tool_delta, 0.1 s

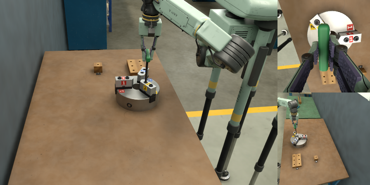R 61 479 994, 0 100 0, -100 0 -3, 17. Base. Camera 1544, 3 55 83, 100 -5 0

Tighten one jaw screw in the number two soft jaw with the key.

R500500502500500500483 B500500500
